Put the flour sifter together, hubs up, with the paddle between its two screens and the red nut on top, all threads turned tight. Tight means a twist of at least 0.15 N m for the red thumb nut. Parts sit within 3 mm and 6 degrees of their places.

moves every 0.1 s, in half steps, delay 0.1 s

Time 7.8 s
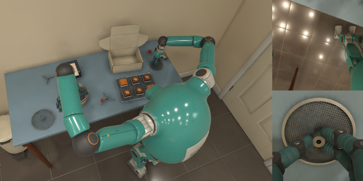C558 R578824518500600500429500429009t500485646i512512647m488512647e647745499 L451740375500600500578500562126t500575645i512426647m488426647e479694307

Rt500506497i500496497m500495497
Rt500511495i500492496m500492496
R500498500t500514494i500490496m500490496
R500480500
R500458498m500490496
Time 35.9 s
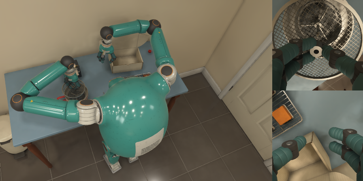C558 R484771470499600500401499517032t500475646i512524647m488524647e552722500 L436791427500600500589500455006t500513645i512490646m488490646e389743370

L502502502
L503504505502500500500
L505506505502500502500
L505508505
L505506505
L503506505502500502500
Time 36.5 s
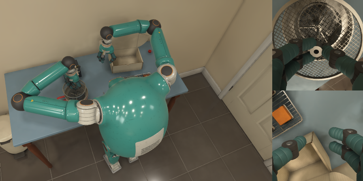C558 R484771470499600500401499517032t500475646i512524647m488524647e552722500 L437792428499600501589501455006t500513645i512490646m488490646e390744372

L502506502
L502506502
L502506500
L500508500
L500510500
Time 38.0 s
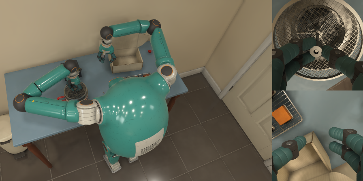C558 R484771470499600500401499517032t500475646i512524647m488524647e552722500 L437800429498600501589502455006t500513645i512490646m488489646e390749372

L500548500
L500538498
L500526498
L500518500t500492497i500506498m500508497
L500510500t500497499i500502499m500503499
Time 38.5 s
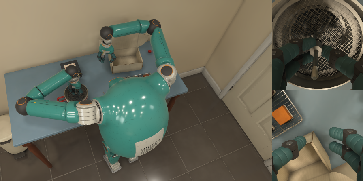C558 R484771470499600500401499517032t500475646i512524647m488524647e552722500 L437812429498600501589502455006t500513645i512490646m488489646e391755371

L500506500t500501500i500499500m500499500
Lt500502500i500497500m500498500
Lt500503500i500496500m500497500
Lt500504500i500495500m500496500
Lt500510500i500490500m500490500
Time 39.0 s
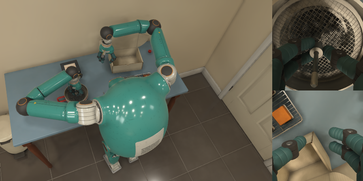C558 R484772470499600500401499517032t500475646i512524647m488524647e552722500 L437813429498600501589502455011t500515645i512487646m488487647e391756371

Lt500511500m500492500
Lt500510500i500494500
R500502498500502500500 L500496500
R502512488500508498500 L500476500t500500501
R505522474498514498500 L500454500t500496501
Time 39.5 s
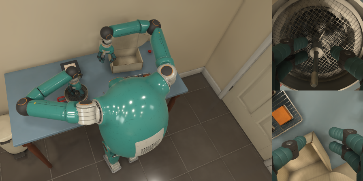C558 R484771470499600500402499518032t500475646i512524647m488524647e552722500 L438813429498600501589502455032t500528645i512478647m488478647e391756371

R507534461498522498500 L500432500
R511546451499528496500 L500424500t500497500
R510552445499532496500 L500432500
R510554443499534496500 L496446497t500501500i500498500m500498500
R508554443497534495500 L486456489
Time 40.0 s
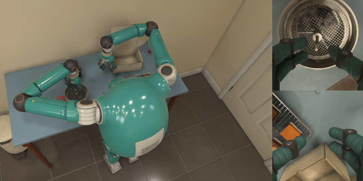C558 R486782459502600499408502538032t500475646i512524647m488524647e548726499 L437796429498600501589503455029t500524646i512478647m488478647e390747372

R508556443497534495500 L471458479
R506556444497534495500 L453450467
R504558446497534495500 L436444458
R501562449497534495500e468534488 L422448457
R499562451496532497500 L412458460
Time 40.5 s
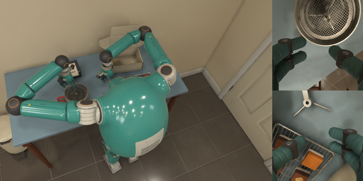C558 R488797444506600496425507565032t500475646i512524647m488524647e539735497 L428783422498600502589503455032t500525646i512476647m488476647e389737360

R496560457496532497500 L403468464
R494554464496528497500 L400476468
R494542475496522499500 L400482468
R497530485498514500500 L400486470
R497514493 L401486472
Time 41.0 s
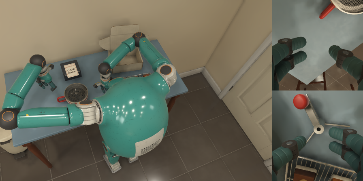C558 R487812433506599491445511583032t500475646i512524647m488524647e532745493 L402775413498600501589502455032t500525646i512476647m488476647e393725338

R498504498500502500500 L411488474
R500500500 L433492480
L456496486
L479498494
hold
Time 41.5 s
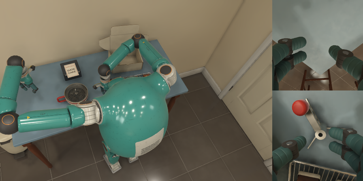C558 R486814432506599490448511584032t500475646i512524647m488524647e532746493 L381772407498600501589502455032t500525646i512476647m488476647e396721333

hold
hold
hold
R498504502500496500500t500501500i500499500m500498500
R495510503500492500500t500505499i500496499m500496499
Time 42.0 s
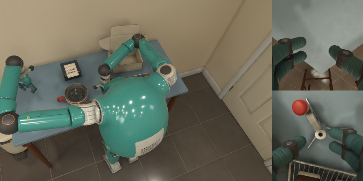C558 R486814432506599490447511584032t500475646i512524647m488524647e532746493 L380772407498600501589503455032t500525646i512476647m488476647e396721333

R496518501500492500500t500504500i500496500m500496500
R498522500t500505500i500495500m500495500
R500524498500498502500t500504500i500496500m500495500
R500522498t500505500i500495500m500495500
R502514498t500505500i500495500m500495500
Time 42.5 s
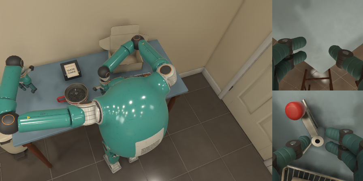C558 R486819432506599491443511582020t500481645i512518647m488518647e532749492 L380772407498600501589503455032t500525646i512476647m488476647e396721333

Rt500504500i500495500m500495500
R500500500t500504500i500495500m500495500
Rt500505500i500495500m500495500
Rt500499500i500495500m500499500
Rt500501500i500499500m500498500
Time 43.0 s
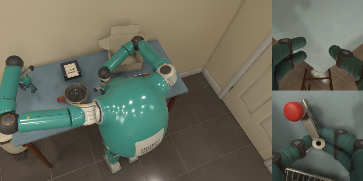C558 R486821432506599491443511582009t500486646i512512647m488513647e532750492 L381772407498600501589503455032t500525646i512476647m488476647e396721333

Rt500506497i500497498m500495497
Rt500512495i500494497m500492496
R500498500t500511496m500492497
R498486500t500509497
R496472499
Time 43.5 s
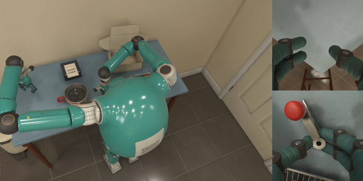C558 R486820432506599491443511582007t500487645i512511646m488512646e532750492 L381772407498600501589503455032t500525646i512476647m488476647e396721333

R488460498
R478450496
R464432496500502498500t500509496i500493497m500491497
R452418495t500511495i500492497m500490496
R444414494t500512495i500491497
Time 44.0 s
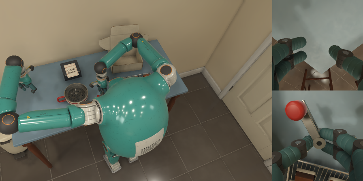C558 R480806431506599491444511582007t500488645i512511646m488512647e528743491 L381772407498600501589503455032t500525646i512476647m488476647e396721333

R438416493500502500500i500491496m500490496
R430422493e457450466
R421432496500502500500e455454459
R413448498500502500500
R406468501500502500500
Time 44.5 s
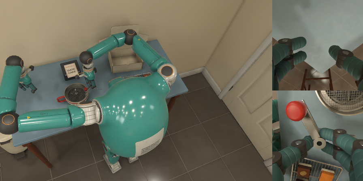C558 R461785430507599490445512583006t500488645i512510646m488512647e517730483 L381772407498600501589503455032t500525646i512476647m488476647e396721333

R412494504
R422514506
R442526508
R462526505
R481516505
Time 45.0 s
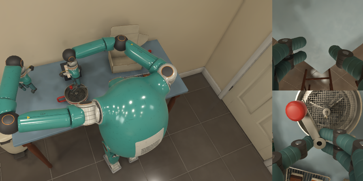C558 R441786431507599490446512583006t500488645i512510646m488512647e505730469 L380772407498600501589503455032t500525646i512476647m488476647e396721333

Rt500509496i500493497m500491496
hold
hold
R498502498502500502500
R494504497
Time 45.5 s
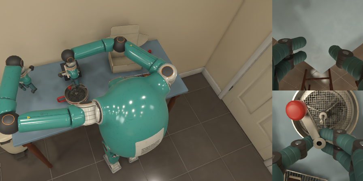C558 R439787431507599490446512583006t500488645i512511646m488511646e504731467 L380772407498600501589503455032t500525646i512476647m488476647e396721333

R493504495503500505500
R491502494503500505500
R493502495503500505500
R494504497503500505500
R496504497
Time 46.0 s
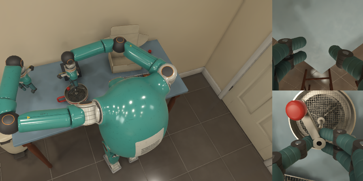C558 R437788430503600493445507583006t500488645i512511646m488511646e503731466 L380772407498600501589503455032t500525646i512476647m488476647e396721333

R496504497
R498506498500500502500
R500508500
R500510500
R500510500
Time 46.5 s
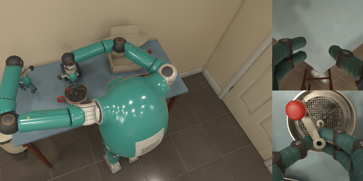C558 R437790430501600494445506583006t500488645i512511646m488511646e503732467 L380772407498600501589503455032t500525646i512476647m488476647e396721333

R500512500
R500508500
hold
hold
R500504500
R500518500
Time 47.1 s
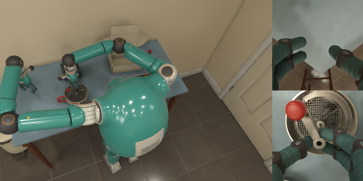C558 R437792430501600494445506583006t500488645i512511646m488511646e503733466 L381772407498600501589503455032t500525646i512476647m488476647e396721333

R500536500
R500542500
R500540500t500511495
R500530500e498508498
R500520500t500508497i500494498m500494498e498504498
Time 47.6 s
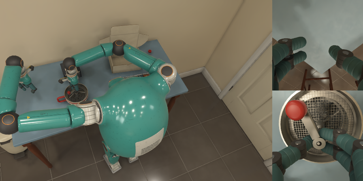C558 R437800430501600494445506583006t500488645i512510646m488511646e503738466 L380772407498600501589503455032t500525646i512476647m488476647e396721333

R500510500t500503499i500498499m500498499
R500508500t500499500i500501500m500501500
Rt500498500i500502500m500502500
Rt500497500i500504500m500503500
Rt500496500i500505500m500504500
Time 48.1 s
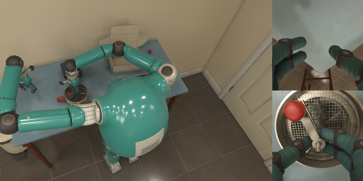C558 R437803430501600494445506583009t500486645i512511646m488512646e503739466 L381772407498600501589503455032t500525646i512476647m488476647e396721333

Rt500491500i500510500m500509500
Rt500493500
hold
R500496500
R500478500
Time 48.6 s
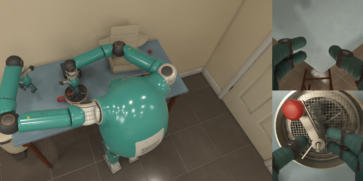C558 R437804430501600494445506583027t500477645i512521646m488521646e503739466 L381772407498600501589503455032t500525646i512476647m488476647e396721333

R500458500
R500442500
R502438502500498498500t500496500i500504500m500504500
R510440510502492498500t500493500i500507500m500507500
R525444521502482498500m500506500
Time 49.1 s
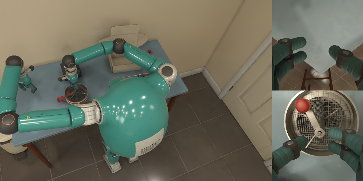C558 R437794430501600494445506583029t500477645i512522646m488522646e503733466 L380772407498600501589503455032t500525646i512476647m488476647e396721333

R545442535502472498500 L500500500
R562440548502466498500e549462556
R577448555502464498500e562466564
R585464558502464498500e569478565
R591478559503462496500
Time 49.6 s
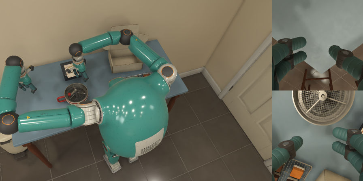C558 R450777440503600497425504566042t500470645i512529646m488529647e513724478 L380772407498600501589503455032t500525646i512476647m488476647e396721333

R592488562504462499500
R592498562504464499500
R592506562504464499500
R592510562502462498500
R592512562502462498500
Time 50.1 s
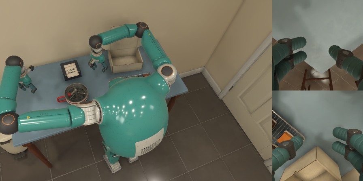C558 R475774456503600503407502537042t500470645i512529646m488529647e536724494 L380772407498600501589503455032t500525646i512476647m488476647e396721333

R592514562504464499500
R591516561504464499500
R591518561504462501500
R590518563504462501500e623506508
R590518565504462501500e625502496
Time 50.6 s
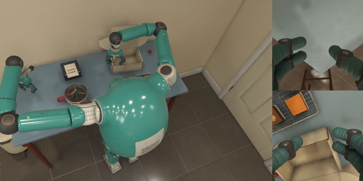C558 R501778473502600507400501503042t500470645i512529646m488529647e566728503 L380772407498600501589503455032t500525646i512476647m488476647e396721333

R590520565504462501500
R588520565504464503500
R588522565502464502500
R587522567504462501500
R587522569504462501500
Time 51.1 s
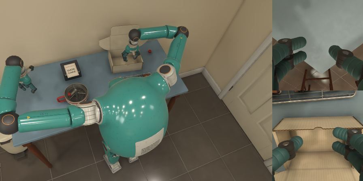C558 R525784491496599510405500469042t500470645i512529646m488529647e600729497 L380772407498600501589503455032t500525646i512476647m488476647e396721333

R585524568504462503500
R585526570503462505500
R584528572502462502500
R582528572502462502500
R579530571501462504500
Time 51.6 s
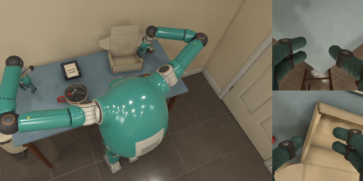C558 R548791510491599510422499438042t500470645i512529646m488529647e624724482 L381772407498600501589503455032t500525646i512476647m488476647e396721333

R576532575503462505500
R571538578504460503500
R565544579502460502500
R548554580501462504500e486528524 Le500498500
R532560581501464504500
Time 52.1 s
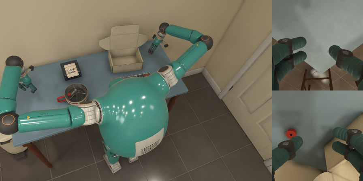C558 R568800530484599506449497414042t500470645i512529646m488529647e629724477 L380772407498600501589503455032t500525646i512476647m488476647e396721333

R506566576502466502500
R488570567502470502500
R477556549502482500500
R478538531
R485518516
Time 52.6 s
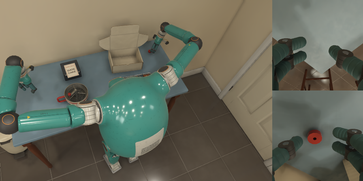C558 R569817549480598501474496404042t500470645i512529646m488529647e619738488 L380772407498600501589503455032t500525646i512476647m488476647e396720333

hold
hold
hold
R494512501t500501500m500499500
R490522500t500505499i500497500m500497499
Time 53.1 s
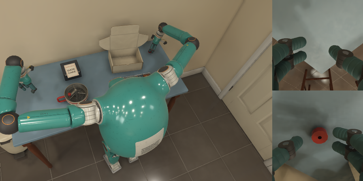C558 R567819551480598502474497404042t500470645i512529646m488529647e617741489 L380772407498600501589503455032t500525646i512476647m488476647e396720333

R490526500t500505500i500496500m500495500
R494522501t500505500i500496500
R496516499t500504500i500496500m500496500
Rt500504500i500496500m500496500
Rt500504500i500496500m500496500
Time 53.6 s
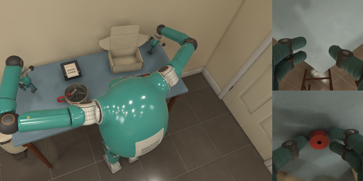C558 R565825551480598502474497404032t500476645i512525646m488524646e615744490 L380772407498600501589503455032t500525646i512476647m488476647e396720333

Rt500504500i500496500m500496500
Rt500504500i500496500m500496500
Rt500504500i500496500m500496500
Rt500499500i500496500m500501500
Rt500499500i500496500m500501500
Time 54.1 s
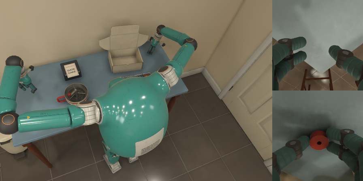C558 R565825551480598502474497404022t500481645i512519646m488520647e615744490 L380772407498600501589503455032t500525646i512476647m488476647e396720333

Ri500496500
Rt500502500i500499500m500498500
R500498500t500506498i500498499m500496499
R502488500500498500500t500507498i500497499m500495499
R506474499i500496499m500495499
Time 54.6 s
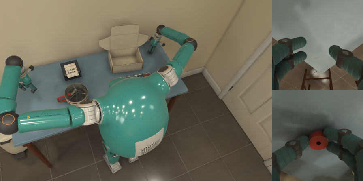C558 R565825551480598502474497404021t500480645i512517646m488520647e615744490 L380772407498600501589503455032t500525646i512476647m488476647e396720333

R520462489500496500500t500507498i500495498m500494498
R533456477500492500500t500508498i500494498m500493498
R538444458500488500500i500494498
R533434443500486502500t500508497i500494498m500493498
R511428431500484502500t500509497i500493498m500492498
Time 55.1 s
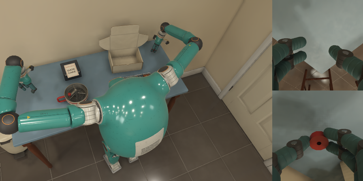C558 R571814546480598501480497402019t500482645i512516646m488519646e622736485 L380772407498600501589503455032t500525646i512476647m488476647e396720333

R486432422498484500500t500510496i500492497m500491497
R463440422498484500500t500511496i500491497m500490497
R447448423498484500500t500512495
R437454423498484500500
R430458424498484502500
